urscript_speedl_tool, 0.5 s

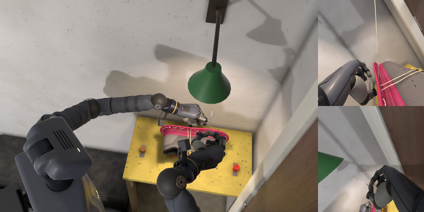R 154 832 459, 5 39 92, 100 5 -7, 0, tips 18 39 107, 19 51 108, 7 45 63, -10 43 56, -22 42 51. L 199 1272 737, 53 84 -15, -83 55 13, 5, tips 18 -32 106, 18 -62 108, 6 -44 74, -10 -40 66, -21 -39 60. Base. Camera 1487, 1 83 55, 100 -1 0

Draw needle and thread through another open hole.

speedl(in_tool([0.141, -0.010, -0.183, 0.00, 0.49, -0.05]), a=5) # right
rq_move(255) # right
set_thumb([0.000, 0.000, 0.000]) # right
set_index([0.000, 0.000, 0.000]) # right
set_middle([0.000, 0.000, 0.000]) # right
set_ring([0.000, 0.000, 0.000]) # right
set_little([0.000, 0.000, 0.000]) # right
speedl(in_tool([0.000, 0.000, 0.000, 0.00, 0.00, 0.00]), a=5) # left
rq_move(242) # left
set_thumb([0.000, 0.000, 0.000]) # left
set_index([0.000, 0.000, 0.000]) # left
set_middle([0.000, 0.000, 0.000]) # left
set_ring([0.000, 0.000, 0.000]) # left
set_little([0.000, 0.000, 0.000]) # left
set_base([0.000, 0.000, 0.000])
